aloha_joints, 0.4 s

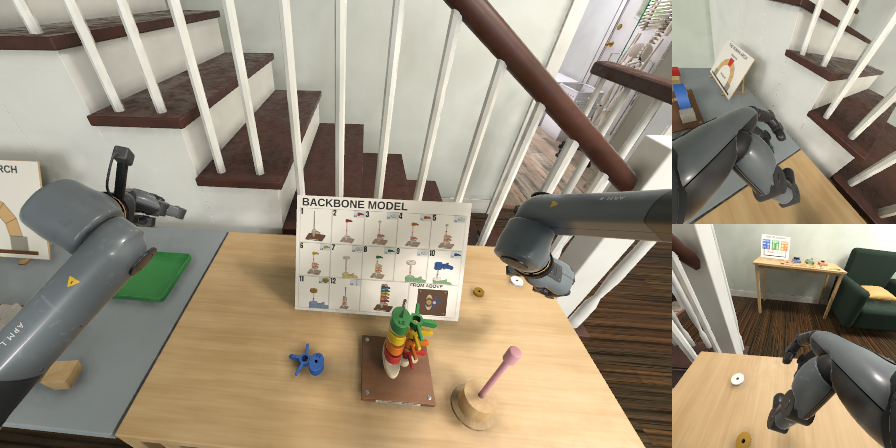R joints 99 70 -124 89 -112 69 -15, 592 -420 908, 48 -9 -87, -31 -95 -8, 28, tips 17 16 108, 27 77 109, 6 44 75, -13 40 67. L joints 5 53 0 130 22 -79 115, 583 353 1085, 66 -39 -64, -42 -90 11, 26, tips 17 -17 108, 27 -76 110, 6 -44 75, -13 -41 66. Torso joints 657. Base. Head 3 39. Camera 135 4 1423, 77 4 -63, 5 -100 0
[0.086, 0.918, 0.008, 2.267, 0.380, -1.386, 2.001, 0.27, 0.017, -0.017, 0.108, 0.027, -0.076, 0.110, 0.006, -0.044, 0.075, -0.013, -0.041, 0.066, 1.722, 1.221, -2.165, 1.549, -1.949, 1.198, -0.256, 0.30, 0.017, 0.016, 0.108, 0.027, 0.077, 0.109, 0.006, 0.044, 0.075, -0.013, 0.040, 0.067, 0.657, 0.000, 0.000, 0.000, 0.051, 0.685]

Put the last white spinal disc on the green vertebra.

[0.086, 0.918, 0.007, 2.267, 0.379, -1.387, 2.002, 0.28, 0.017, -0.017, 0.108, 0.027, -0.076, 0.110, 0.006, -0.044, 0.075, -0.013, -0.041, 0.066, 1.515, 1.128, -2.147, 1.256, -2.025, 0.859, -0.434, 0.29, 0.017, 0.015, 0.107, 0.027, 0.077, 0.109, 0.006, 0.044, 0.074, -0.013, 0.040, 0.066, 0.657, 0.000, 0.000, 0.000, 0.051, 0.685]
